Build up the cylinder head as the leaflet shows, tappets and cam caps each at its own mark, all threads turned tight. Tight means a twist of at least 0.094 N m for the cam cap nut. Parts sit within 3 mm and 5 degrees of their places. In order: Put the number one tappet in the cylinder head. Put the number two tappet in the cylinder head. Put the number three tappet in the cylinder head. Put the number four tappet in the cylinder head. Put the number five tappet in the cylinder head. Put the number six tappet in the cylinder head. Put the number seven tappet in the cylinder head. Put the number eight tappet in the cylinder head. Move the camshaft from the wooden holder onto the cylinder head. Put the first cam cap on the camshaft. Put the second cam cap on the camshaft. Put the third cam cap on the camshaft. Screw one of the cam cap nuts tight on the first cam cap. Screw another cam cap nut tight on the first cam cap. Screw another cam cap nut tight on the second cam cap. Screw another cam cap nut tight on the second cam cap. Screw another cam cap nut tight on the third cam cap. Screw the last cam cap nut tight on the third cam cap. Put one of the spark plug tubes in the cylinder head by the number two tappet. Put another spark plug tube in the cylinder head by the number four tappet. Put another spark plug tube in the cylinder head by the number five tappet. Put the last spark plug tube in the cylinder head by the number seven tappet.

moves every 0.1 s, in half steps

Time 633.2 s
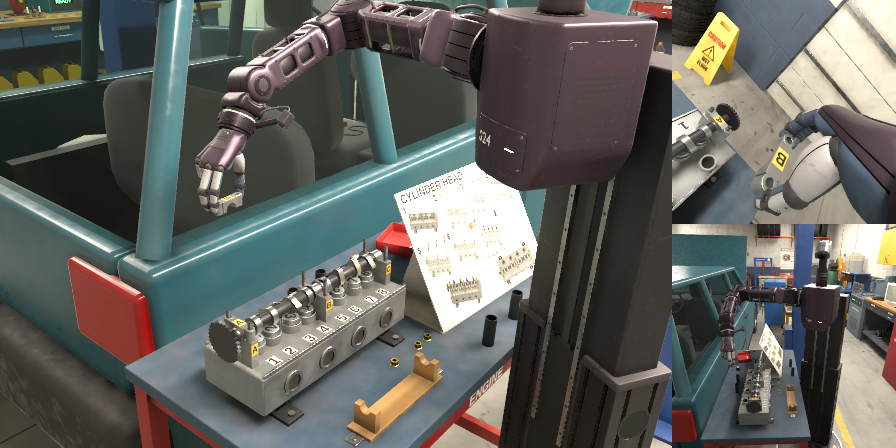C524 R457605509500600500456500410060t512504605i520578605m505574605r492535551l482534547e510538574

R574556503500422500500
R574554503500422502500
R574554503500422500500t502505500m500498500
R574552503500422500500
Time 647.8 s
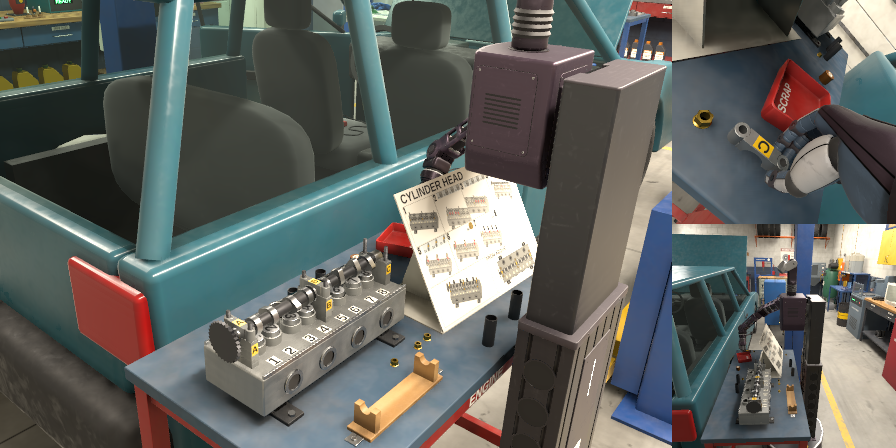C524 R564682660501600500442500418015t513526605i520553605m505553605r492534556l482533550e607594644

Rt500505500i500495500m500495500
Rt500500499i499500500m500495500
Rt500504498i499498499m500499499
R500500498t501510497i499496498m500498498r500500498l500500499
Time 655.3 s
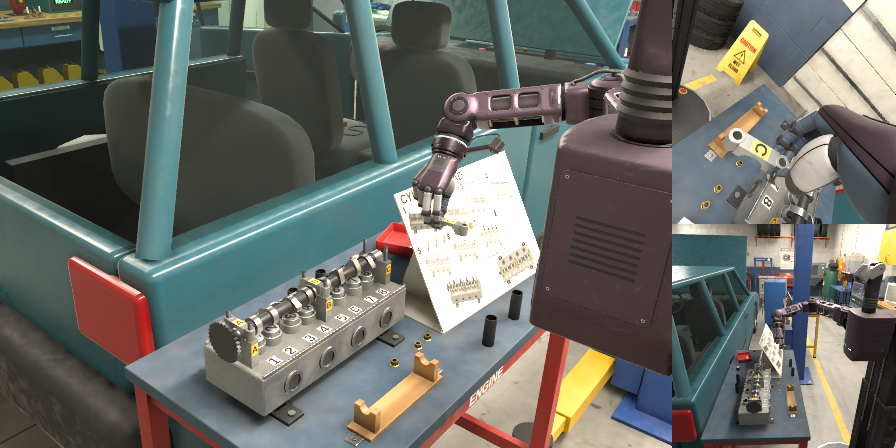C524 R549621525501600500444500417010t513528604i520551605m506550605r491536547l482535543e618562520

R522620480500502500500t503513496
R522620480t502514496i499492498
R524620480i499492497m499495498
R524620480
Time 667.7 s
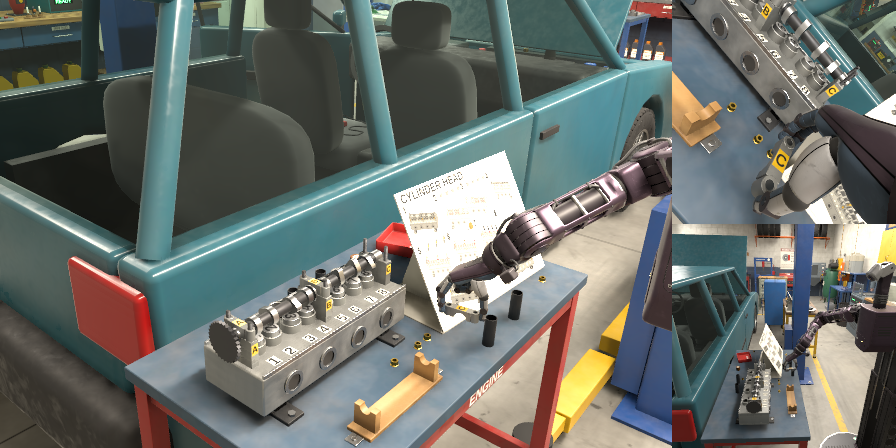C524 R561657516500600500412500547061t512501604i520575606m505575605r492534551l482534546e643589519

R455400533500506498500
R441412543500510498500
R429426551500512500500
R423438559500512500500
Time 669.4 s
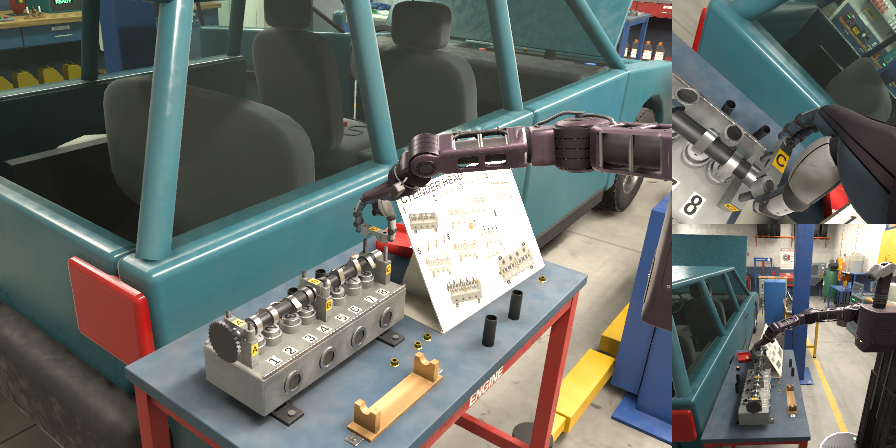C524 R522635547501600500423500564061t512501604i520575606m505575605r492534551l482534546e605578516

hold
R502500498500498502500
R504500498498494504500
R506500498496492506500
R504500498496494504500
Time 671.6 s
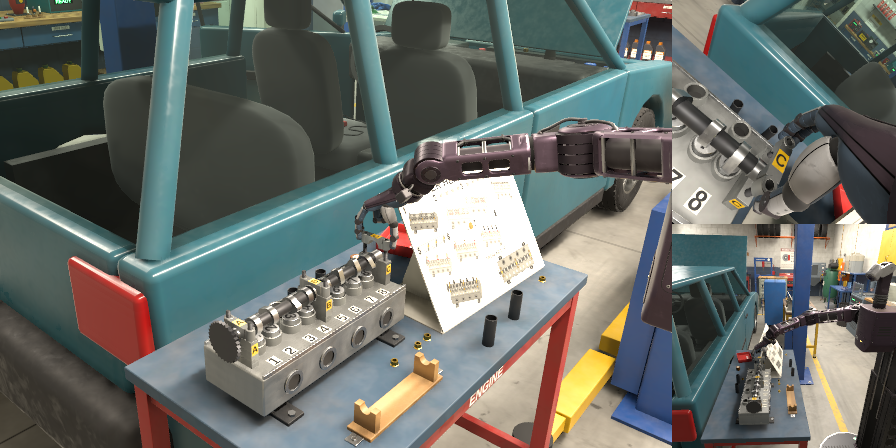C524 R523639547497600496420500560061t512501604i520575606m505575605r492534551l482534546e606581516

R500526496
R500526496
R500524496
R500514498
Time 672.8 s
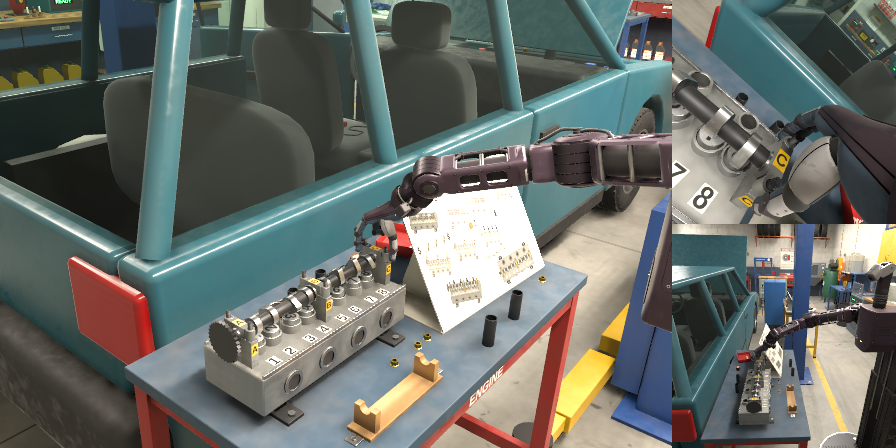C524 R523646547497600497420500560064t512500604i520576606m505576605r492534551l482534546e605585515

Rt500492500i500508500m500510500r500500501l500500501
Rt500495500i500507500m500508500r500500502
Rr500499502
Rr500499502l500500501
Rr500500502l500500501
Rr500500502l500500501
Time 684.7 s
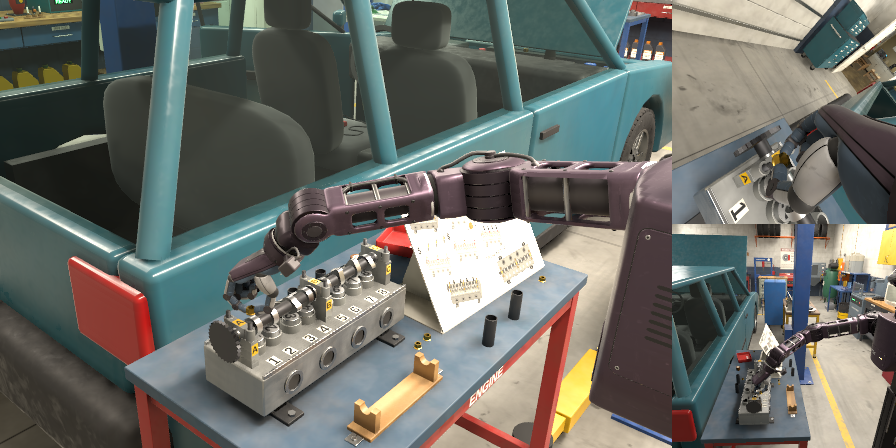C524 R469636473500600500404500527004t514527590i516548592m505537556r492534550l482534546e557580468

R500518502
hold
R500506500t501503499r500501499l500500499
hold
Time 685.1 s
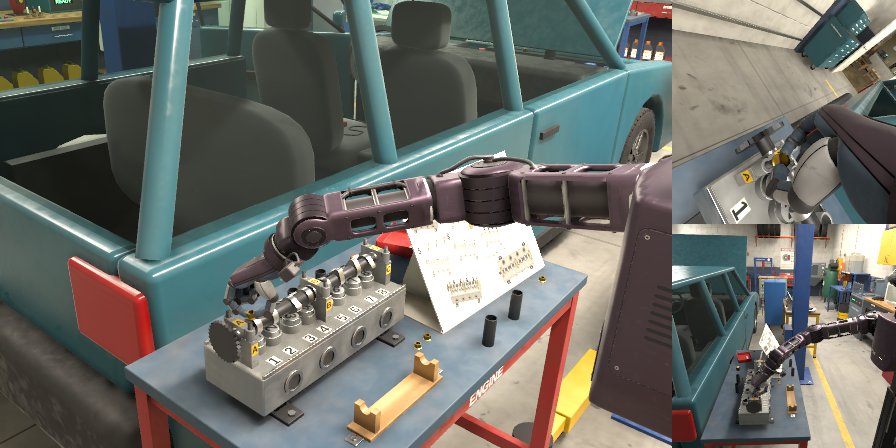C524 R469639473500600500404500527004t514527590i516548592m505537556r492534550l482534545e557582467

hold
hold
hold
hold
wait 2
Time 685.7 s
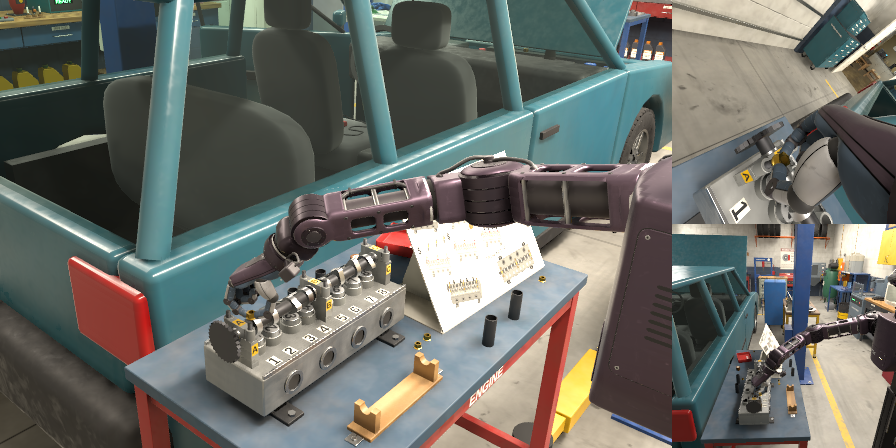C524 R469639473500600500404500527004t515527590i516548592m505537556r492535549l482534545e557582467

R500498498498502504500
R498500498498502506500
R498506498
R498510496
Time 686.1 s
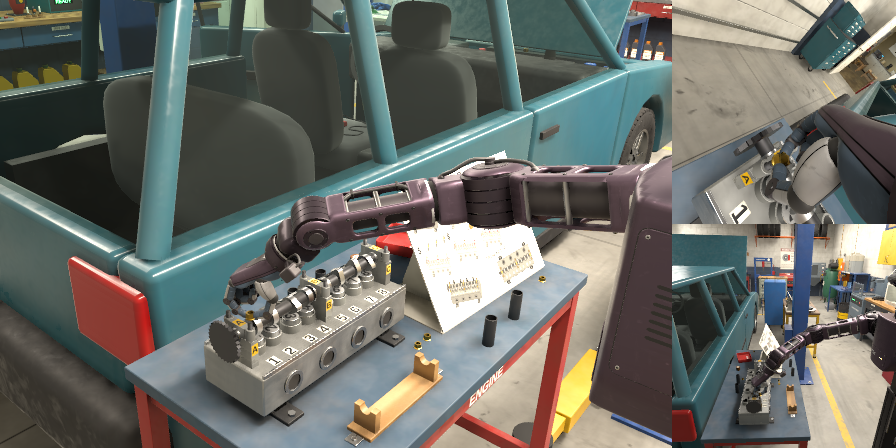C524 R468640473498600499404498528004t515527590i516548592m505537556r492535549l482534545e558582468

R500514496
R500514496
R500514498
R500512498500502500500
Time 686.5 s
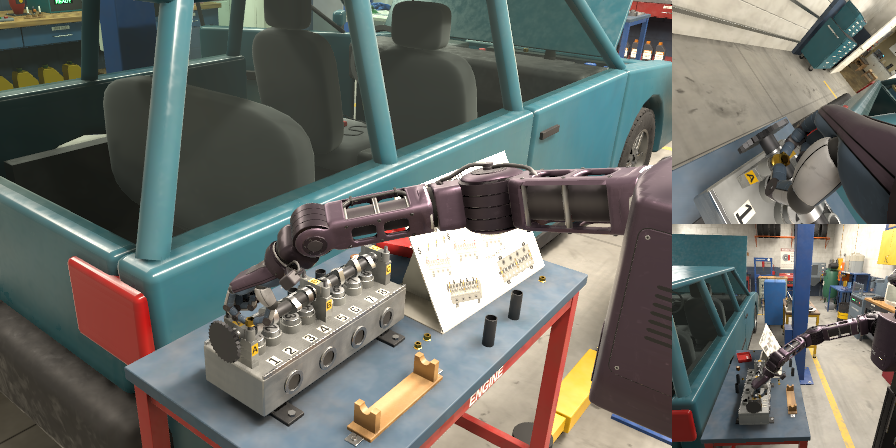C524 R468643473498600499404498528004t515527590i516548592m505537556r492535549l482534545e557584467

R500508498500514500500
R502504498500530500500
R502502496502540500500
R502500498502542500500
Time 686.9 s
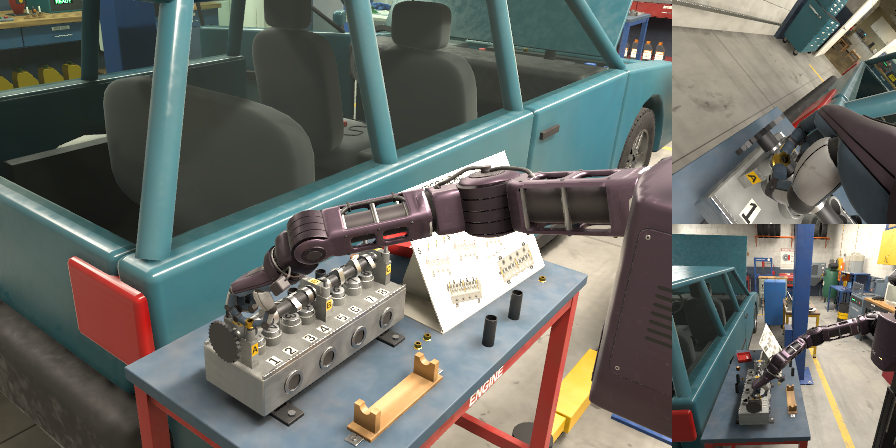C524 R468643473498600500411498546004t515527590i516548591m505537556r492535549l482534545e556585466

R502500498500542500500
R502500498500540500500
R502500498500528500500
hold
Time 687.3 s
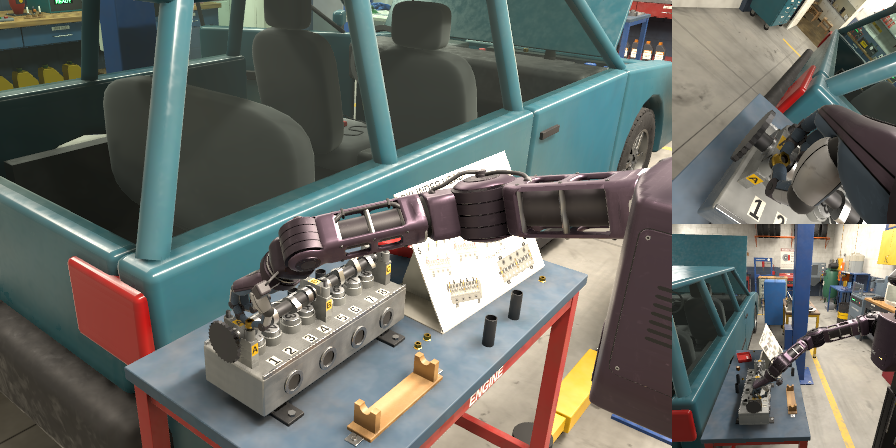C524 R468643473498600500423498564004t515526590i516548591m505537556r492535549l482534545e554586463

hold
hold
R502496494500500498500t500502500i500498499
R500494492500500494500t500499500i500499500
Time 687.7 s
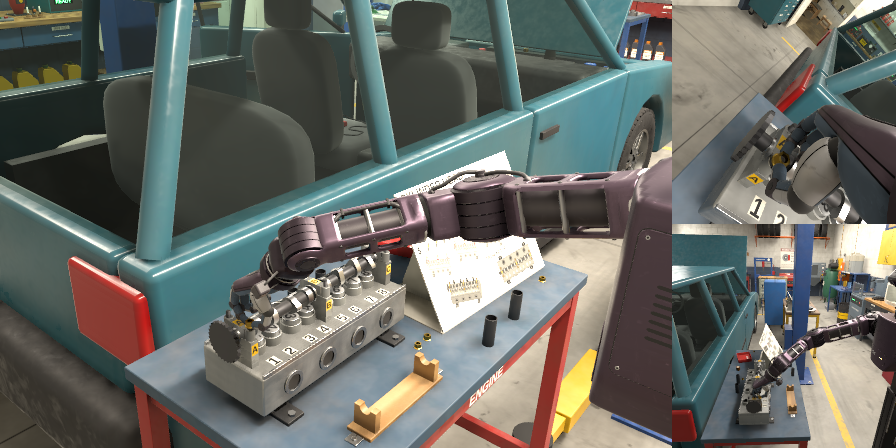C524 R468643473498600500424499565004t515527590i515549592m505537556r492535549l482534545e554586463

R488494488t500498500i500502500
R478496486t500497500
R490498478
R512498478i500501500e510496512
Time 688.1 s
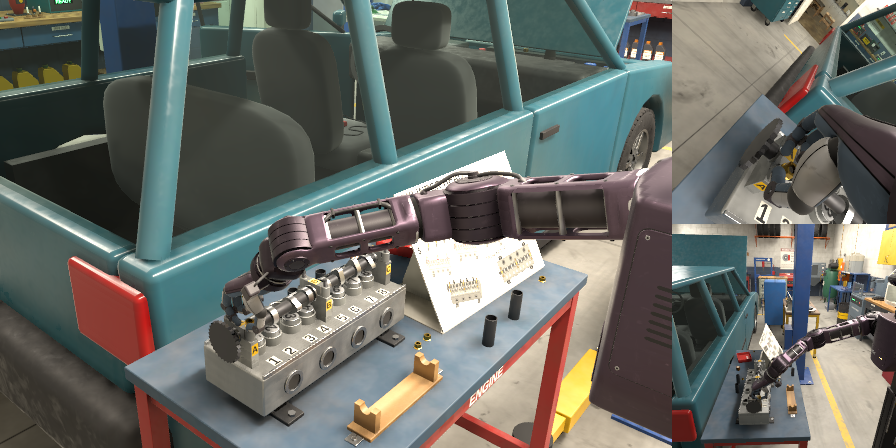C524 R466643470500600500424500565008t515524590i516551592m505537556r492535549l482534545e551585460

R534500501t500501500i499503500m500500503r500500502l500500501e529494532
R540498527t500502500m500500504
R519500540m500500504
R501500546m500500503r500500502l500500501
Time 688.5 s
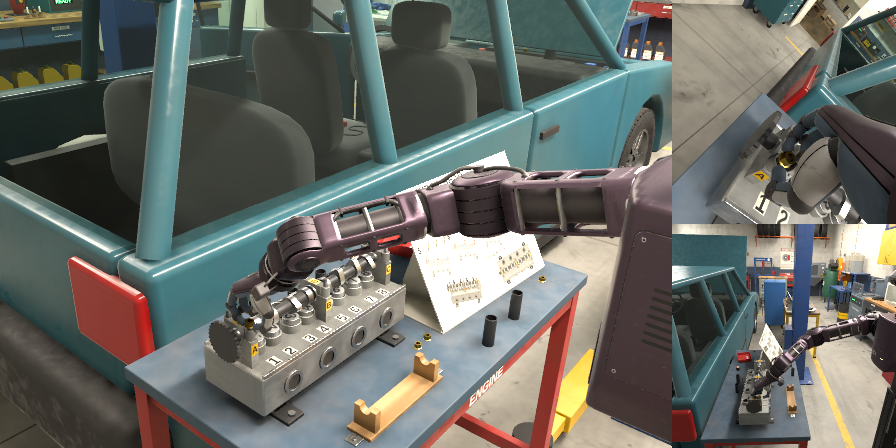C524 R469643471500600500423500563009t515525590i516555592m505537560r492535551l482534546e555584464

R484500522l500500501
R468498477l500500501
R483498456m500500501r499500502l500500501
R503500456l500500501
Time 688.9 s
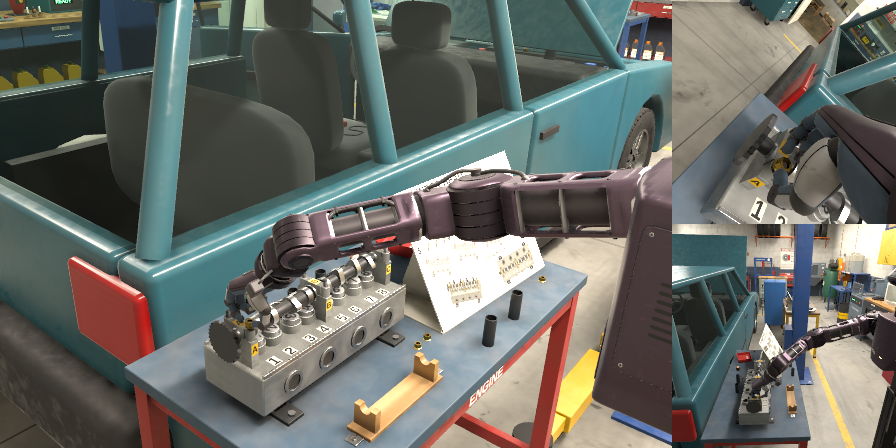C524 R467643471500600500424500565009t513524591i515554592m505537561r492535553l482534547e551584460

R526502490t504503499l500500501
R538500525t501501500l500500501
R521498540r500499501l500500501
R501500538i500496499l500500501
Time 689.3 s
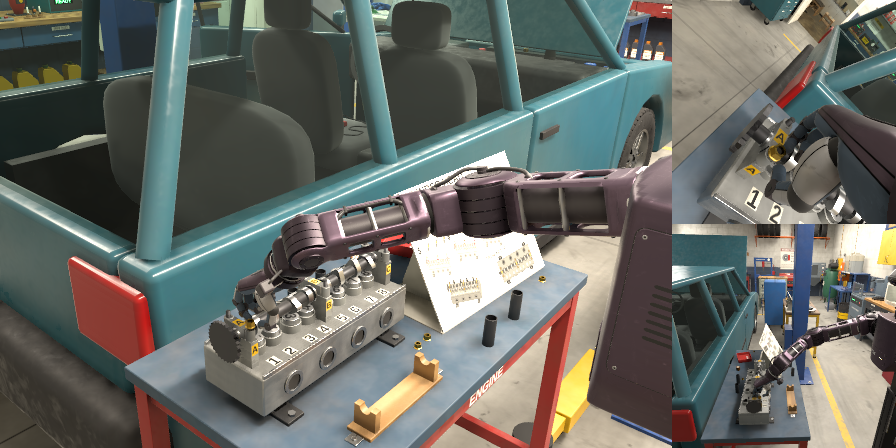C524 R471643474500600500424500564008t515526591i515555592m505537562r491535554l481534548e556585465

R472498502
R461498467i500499500r500500501
R481500456l501500501e482496484
R507500460
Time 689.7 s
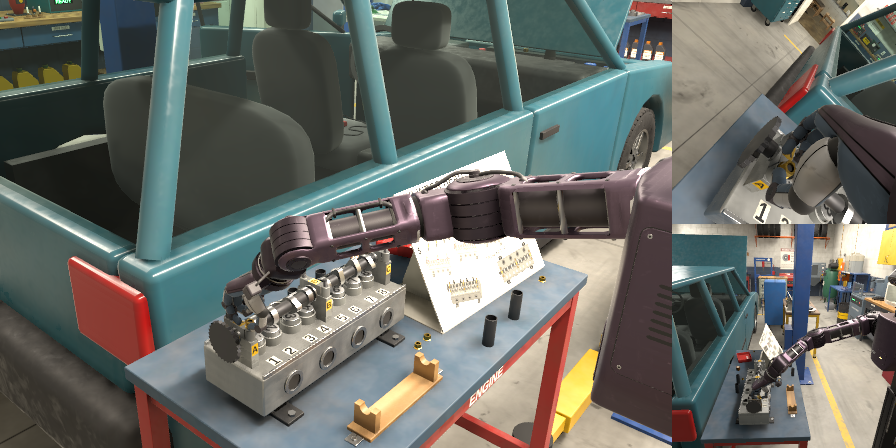C524 R467643470500600500424500564008t514525591i515553592m505537562r491534555l482534549e551585460

R532500499t502502499
R538498527l500499501
R519498538
R499500536
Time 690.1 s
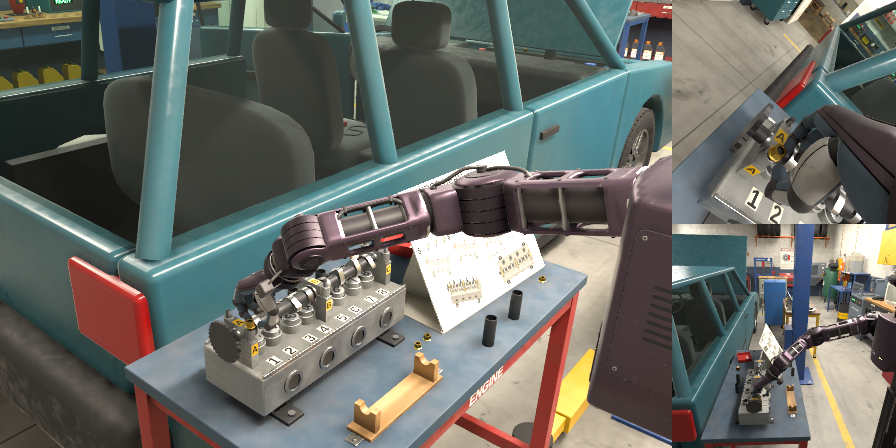C524 R471643475500600500424500564007t515526590i515554592m505537562r491534555l482533550e556584465

R472498502i500498499
R462500469
R481500456
R505500460
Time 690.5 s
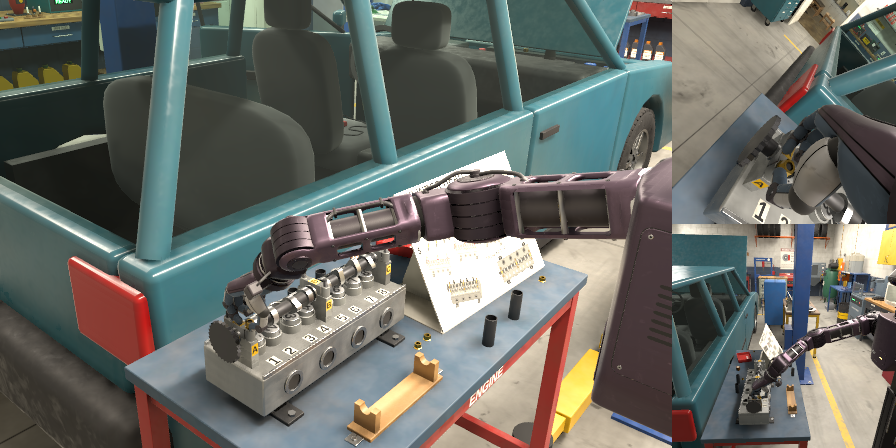C524 R467643472500600500424500564009t513524591i515553592m505537562r491534555l482533550e551585460

R530500496
R540500527e535492539
R519498538e516492518
R501500538
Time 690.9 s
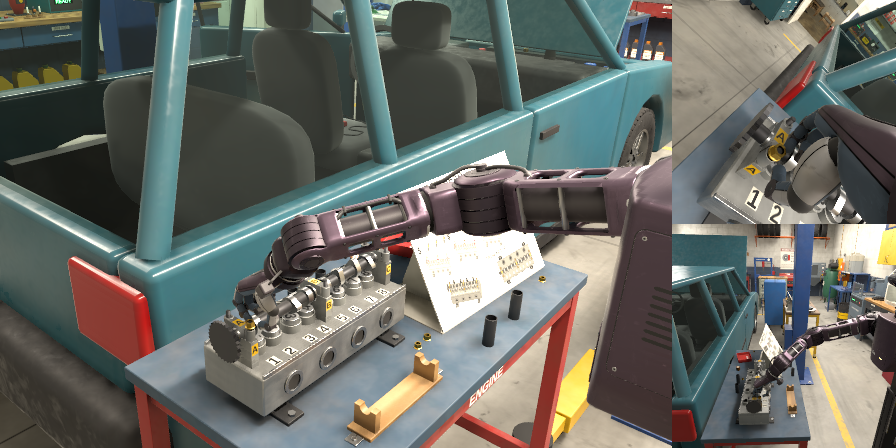C524 R471643474501600500423500564008t515526590i515555592m505537562r491534555l482533550e555584465

R472498500
R462500469
R481500456
R505500460
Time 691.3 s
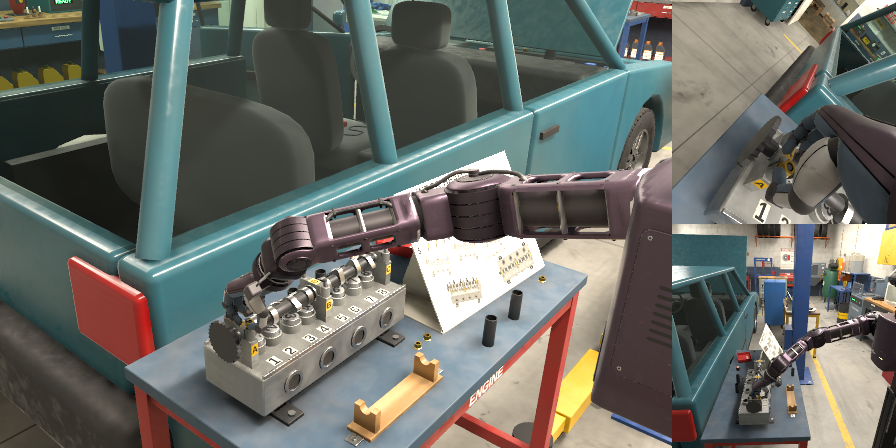C524 R467643471500600500424500564008t514525591i515553592m505537562r491534555l482533550e551584460

R530500496
R540500527
R519498540
R499500538
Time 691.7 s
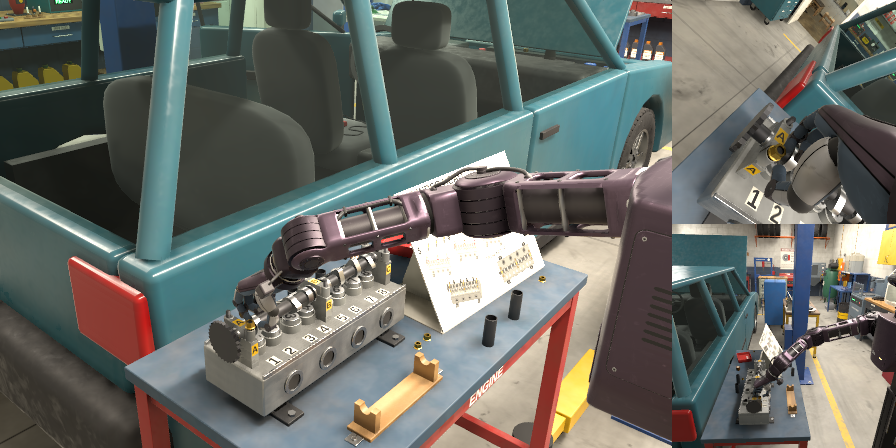C524 R471643475500600500424500564007t515526590i515554592m505537562r491534555l482533550e556585465

R472498500
R462498469
R481500454e480496482
R505500460
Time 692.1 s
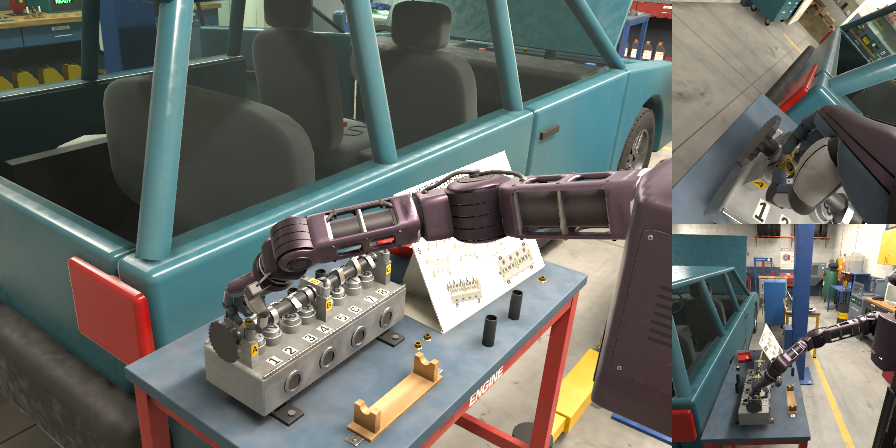C524 R467643470500600500424500564008t514525591i515553592m505537562r491534555l482533550e551585460

R530500496
R540498529
R519498538
R499500536
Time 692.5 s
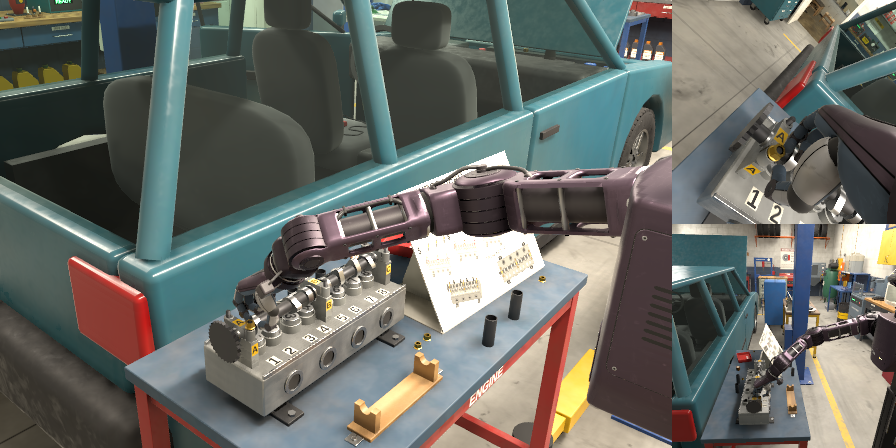C524 R471643475500600500424500564007t515526590i515554592m505537562r491534555l482533550e556584465

R472498500
R462498469
R481500456
R505500460
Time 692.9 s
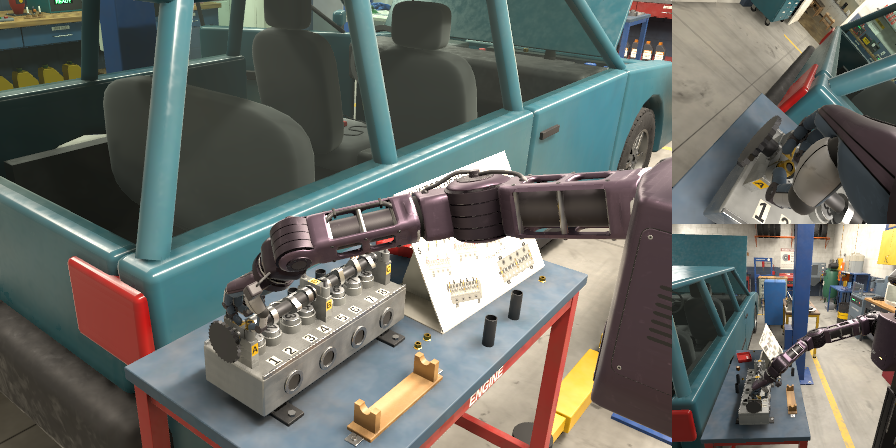C524 R467643470500600500424500564008t514525591i515553592m505537562r491534555l482533550e551584460

R530502496
R542500525e537494539
R534498529
hold
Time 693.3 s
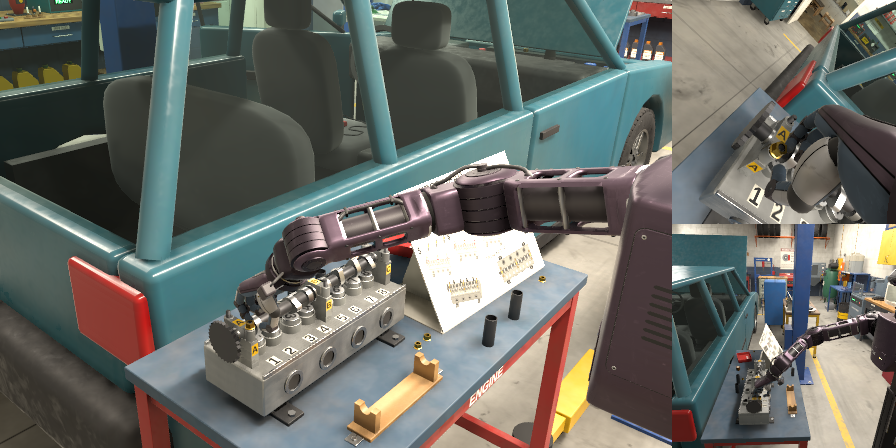C524 R472644474500600500424500565008t515526590i514555592m505537562r491534555l482533550e556584466

hold
hold
hold
hold
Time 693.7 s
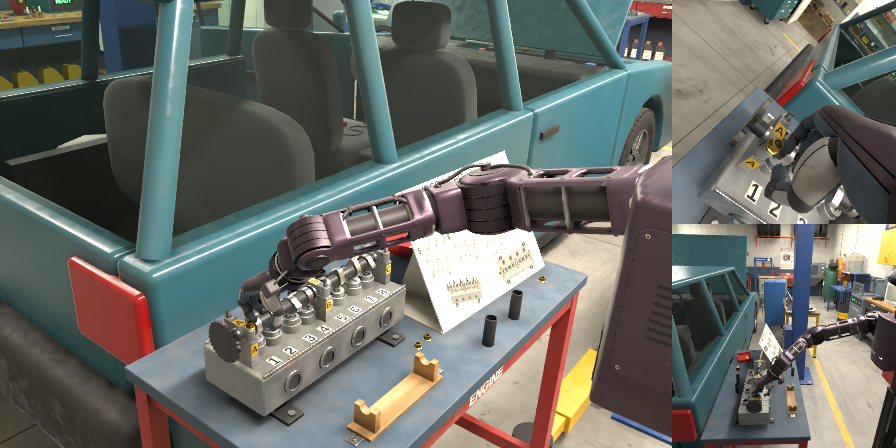C524 R472643474500600500424500565007t515526590i515553592m505537562r491534555l482533550e557584466

R488500510
R474500516
R460500497
R460500469
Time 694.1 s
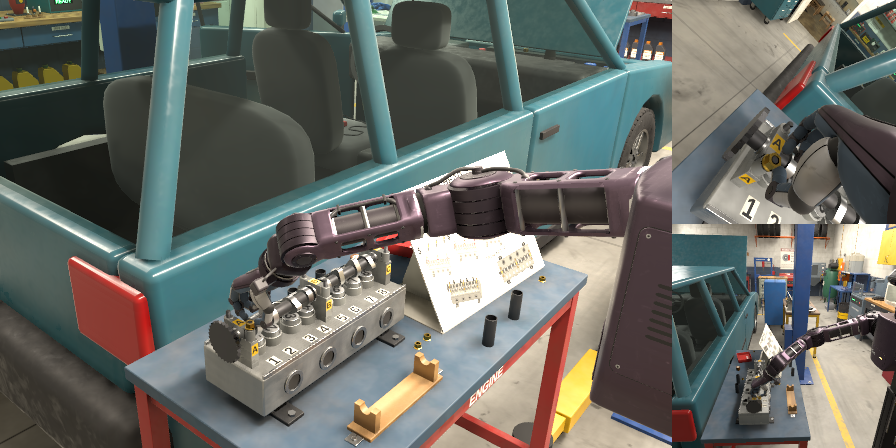C524 R468644475501600500424501565009t511524591i515553592m505537562r491534555l482533550e553584462

R483500456t501501500
R505500458
R528500494t504503498
R538500527t501501499
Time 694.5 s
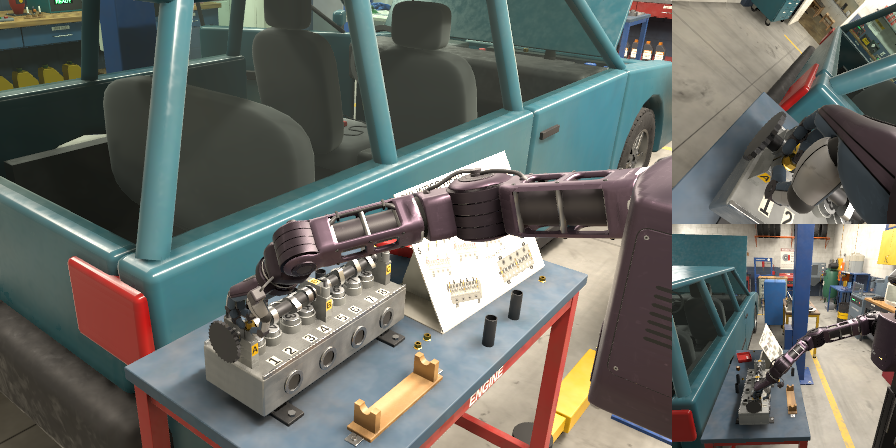C524 R469643470500600500423500564008t515526590i515555592m505537562r491534555l482533550e553585462

R521500538
R497500532
R470498500
R460498469
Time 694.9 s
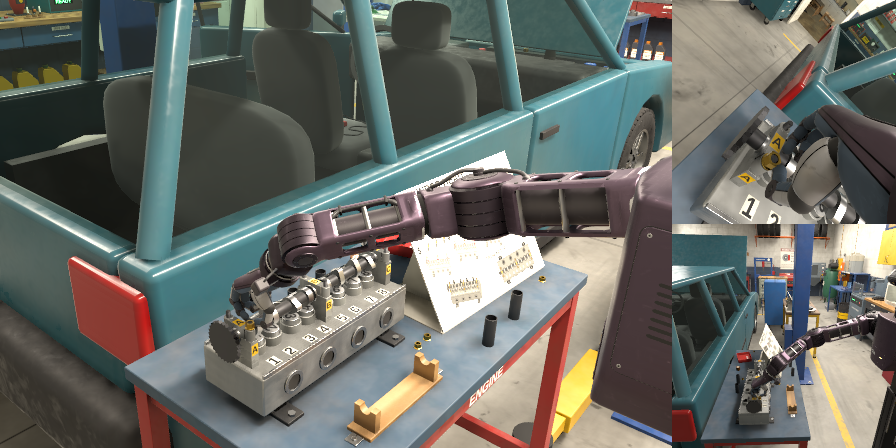C524 R468644476501600500424500565008t512525590i515553592m505537562r491534555l482533550e553585462

R481500454e482496484
R503500456t506501500
R524500490t506502500
R536500527t501501500
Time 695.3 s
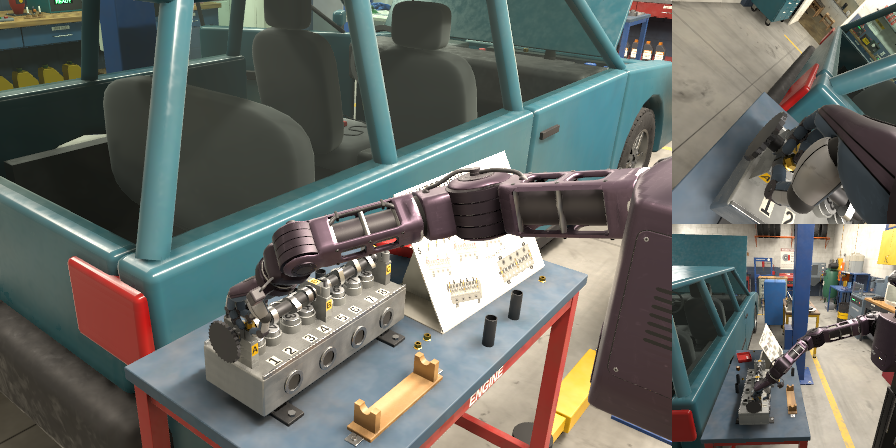C524 R468644470500600500423500564007t515525590i515553592m505537562r491534555l482533550e552584462

R521498540
R499500536
R472498500
R461498467
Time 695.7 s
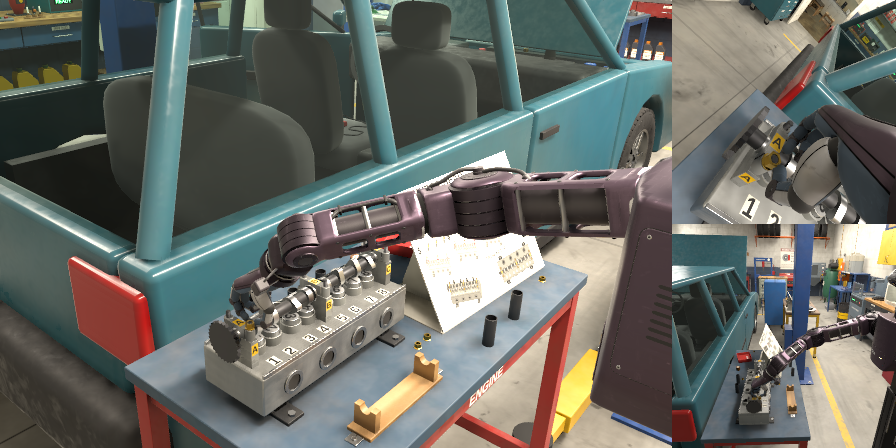C524 R469644476500600500424500565007t514526590i515553592m505537562r491534555l482533550e553584462

R481500454
R505500458
R526502494t506503499
R538500527t501501500e533496537
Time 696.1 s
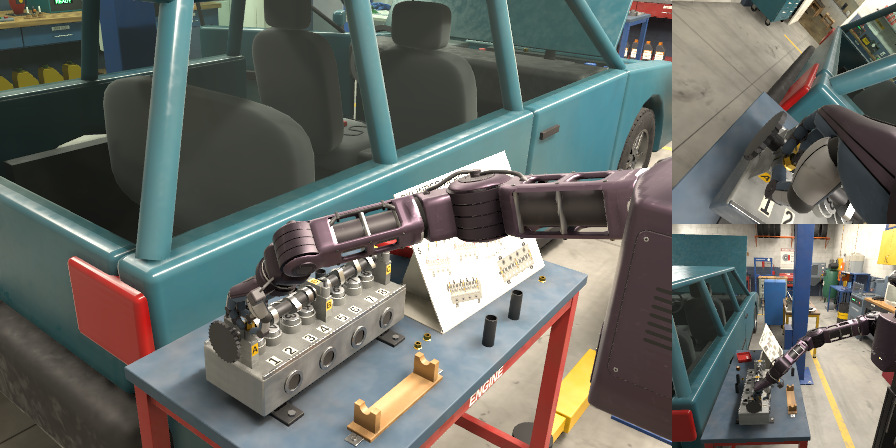C524 R468644470500600500423500564007t515526590i515555592m505537562r491534555l482533550e553585462

R521498540e516490520
R497500534
R470498500
R461500467
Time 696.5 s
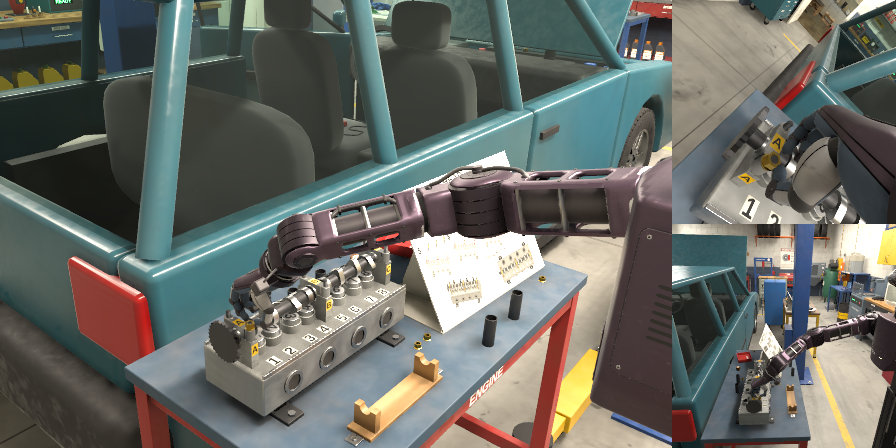C524 R468644476501600500424500565008t512525591i515553592m505537562r491534555l482533550e553584462

R481500454
R505500456
R526500490t507503498
R538500525t502501499
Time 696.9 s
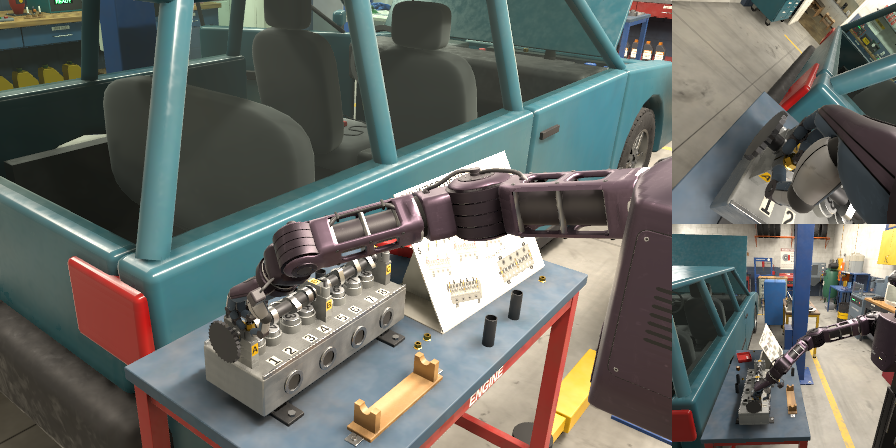C524 R468644470500600500423500564007t515526591i515553592m505537562r491534555l482533550e553584462

R519498540
R499500538t499500500
R472498502
R461498467
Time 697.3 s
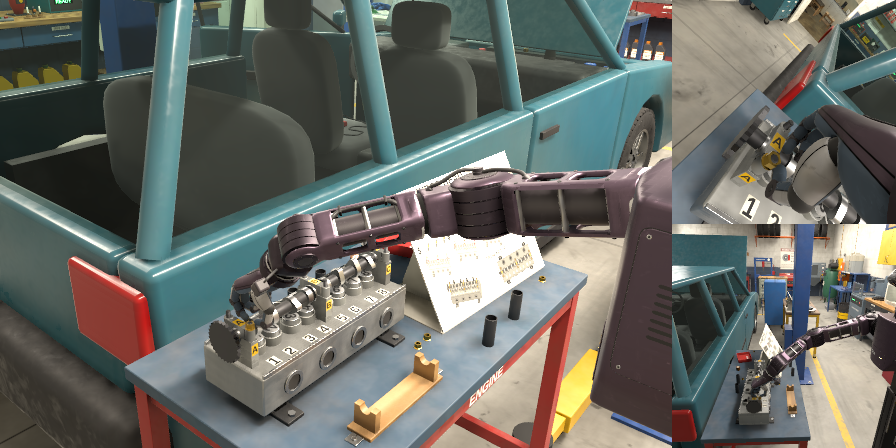C524 R468644476500600500424500565008t512525590i515553592m505537562r491534555l482533550e553584462

R481498454
R505500456t506501500e506496508
R526500492t507503499
R536500527t502501500
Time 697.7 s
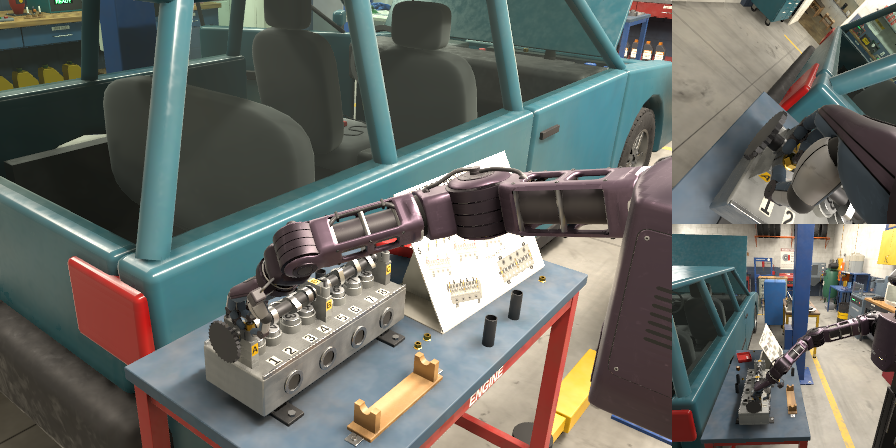C524 R468644470500600500423500564007t515525590i515553592m505537562r491534555l482533550e552584462

R519498540
R499500534t499500500
R472498500
R461500467
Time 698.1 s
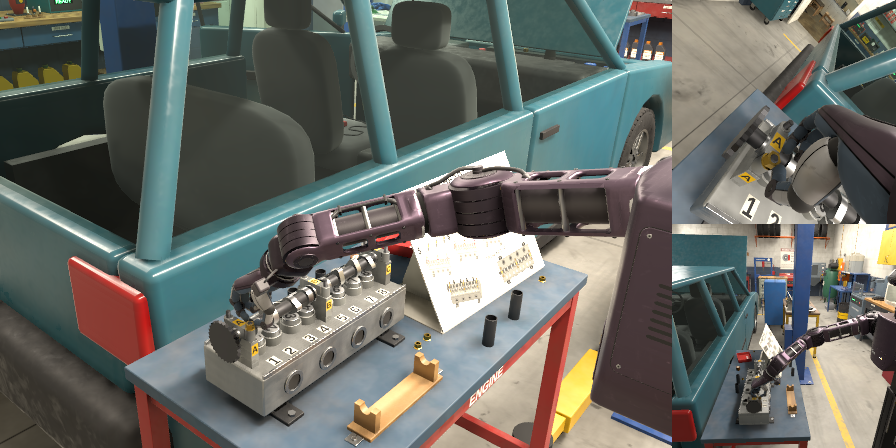C524 R468644476501600500424500565008t512525590i515553592m505537562r491534555l482533550e553584462

R481500454
R505500456
R526500492t506503499
R536500527t502501500
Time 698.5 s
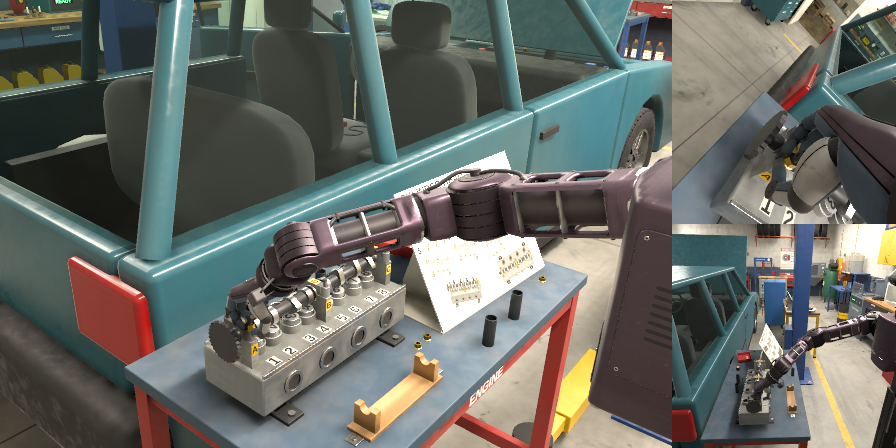C524 R468644470500600500423500564007t515526590i515554592m505537562r491534555l482533550e553584462

R519498540
R501500542t499500500
R482498514
R466498471
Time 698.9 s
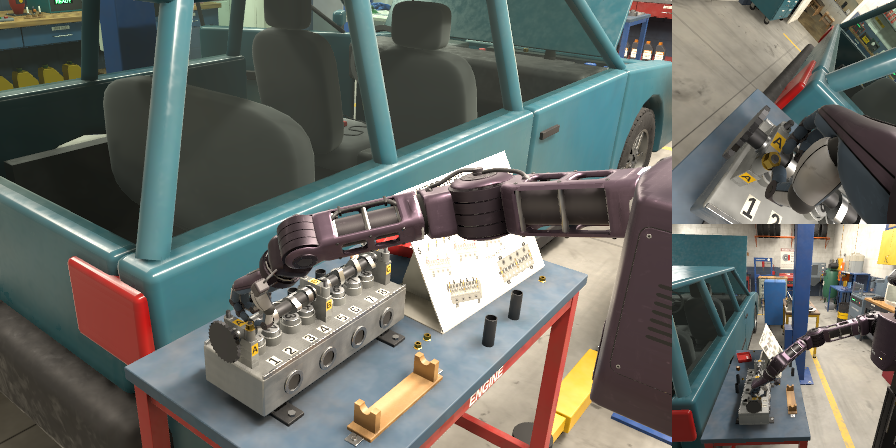C524 R469644476500600500424500565008t514525591i515553591m505537562r491534555l482533550e553584462

R481498454e482494484
R503498458t504502499
R526500492t506503499
R538500527t502501499
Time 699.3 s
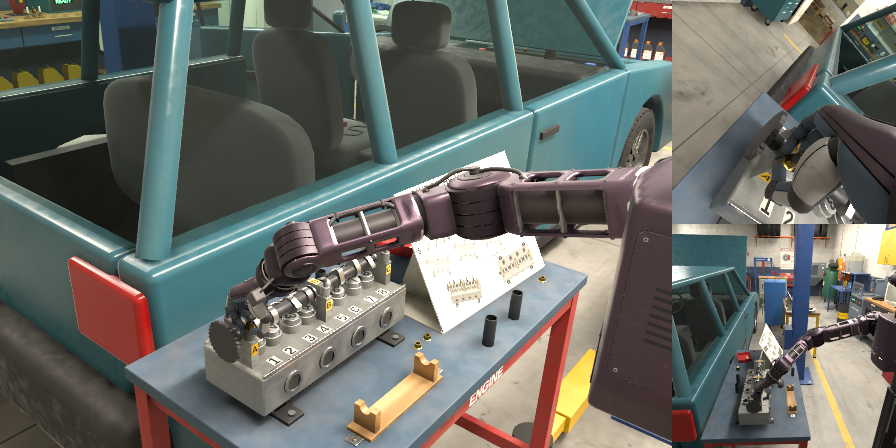C524 R468644470500600500423500564007t515525591i515553591m505537562r491534555l482533550e552584462

R521500534
R502500524t499500500
R486498498
R484498482
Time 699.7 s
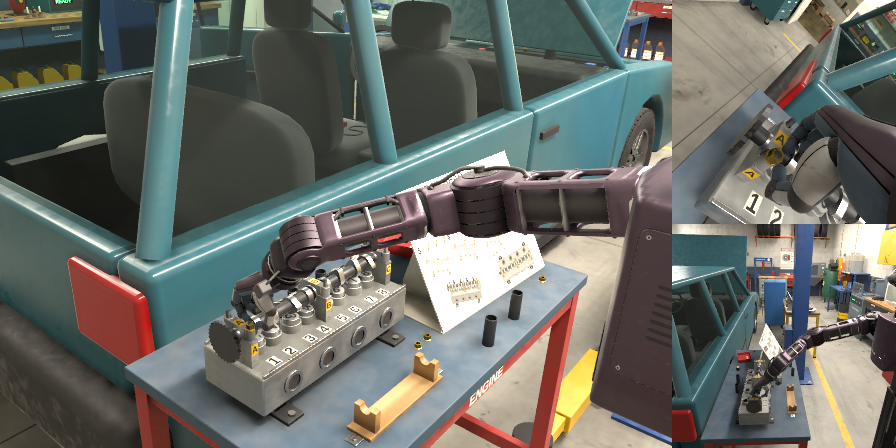C524 R469644474500600500424500564007t515526590i515553592m505537562r491534555l482533550e554584463

R490500484
hold
hold
hold
